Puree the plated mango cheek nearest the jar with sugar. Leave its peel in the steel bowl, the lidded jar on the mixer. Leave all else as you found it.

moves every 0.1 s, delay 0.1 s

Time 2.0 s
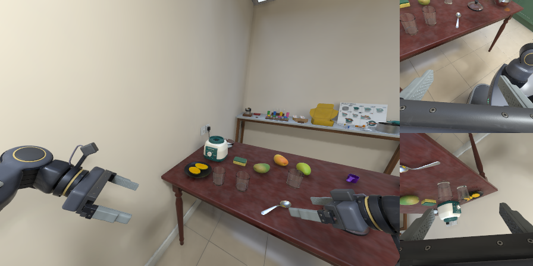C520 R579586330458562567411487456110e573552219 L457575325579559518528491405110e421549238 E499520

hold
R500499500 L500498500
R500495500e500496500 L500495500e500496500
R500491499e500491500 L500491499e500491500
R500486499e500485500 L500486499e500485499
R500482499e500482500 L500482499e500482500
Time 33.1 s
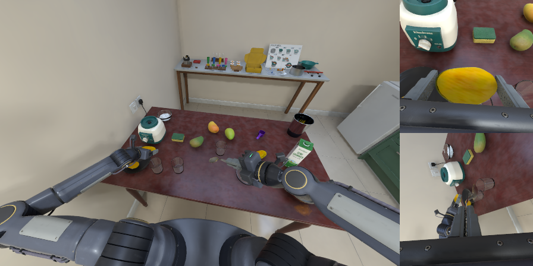C546 R529613323443555560541583462002e597550224 L428665378517567572597500477095e371612274 E506546

L532475483500502500500
L524480488
L514489493
hold
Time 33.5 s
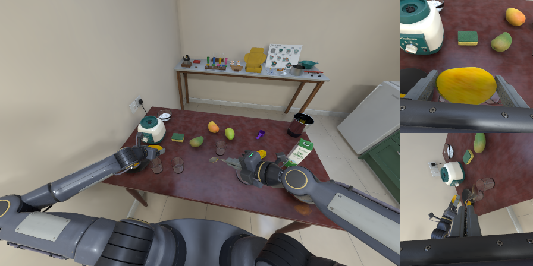C546 R529613323443555560541583462002e597550224 L442654371519567572597500474095e372606278 E506546

L501499499
hold
hold
B500499500
B499498501
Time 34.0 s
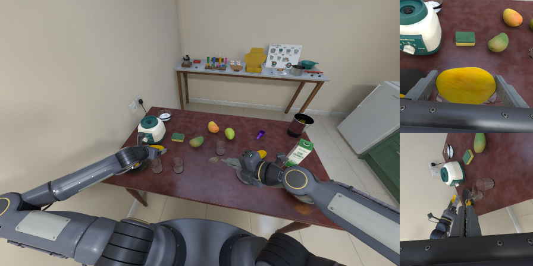C546 R529613323443555560541583462002e597550224 L442654371519567572597500474095e373606278 E506546

B499496501
B499495502
B498493502
B498492502
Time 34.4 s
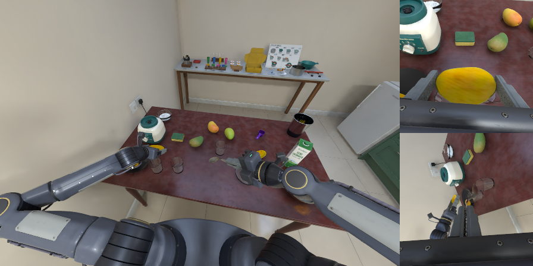C546 R529613323443555560541583462002e597550224 L442654371519567572597500474095e373606277 E506546

B497491502
B498490503
B497490503
B497489503
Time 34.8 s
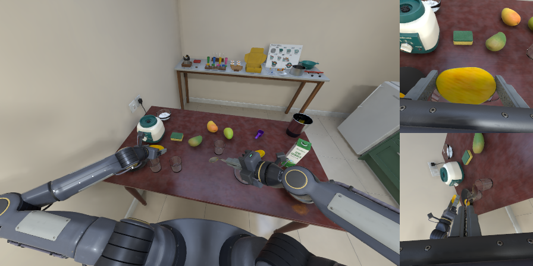C546 R529613323443555560541583462002e597550224 L442654371519567572597500474095e373606278 E506546

B497490503
B498489504
B498490503
B498491503
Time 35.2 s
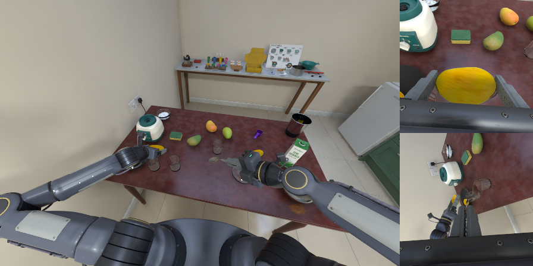C546 R529613323443555560541583463002e597550224 L442654371519567572597500474095e372606278 E506546

B498493502
B498494502
B498495501
B499496501
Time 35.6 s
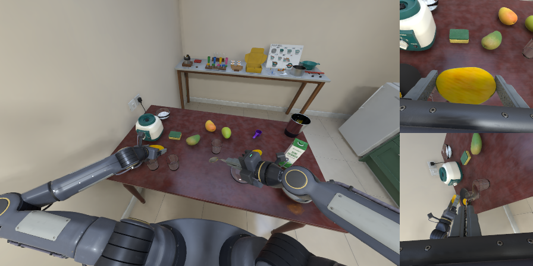C546 R529613323443555560541583462002e597550224 L442654371519567572597500474095e373606277 E506546

hold
hold
B499499501
B499497501
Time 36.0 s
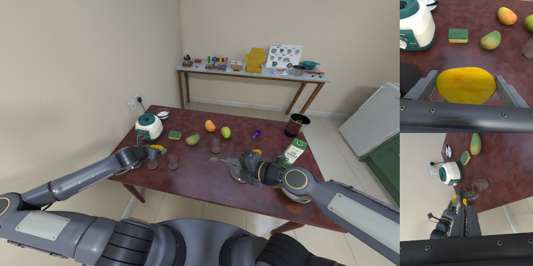C546 R529613323443555560541583462002e597550224 L442654371519567572597500474095e372606278 E506546

B499495501
B499494502
B498492503
B497491503
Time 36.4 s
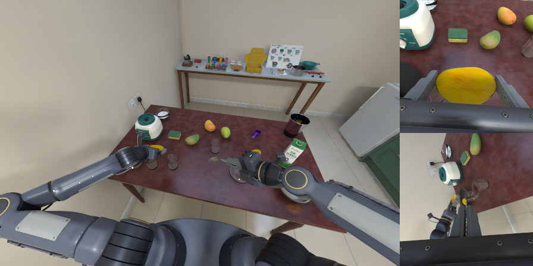C546 R529613323443555560541583462002e597550224 L442654371519567572597500474095e372606278 E506546

B497490502
B497490503
B498490503
B498490503
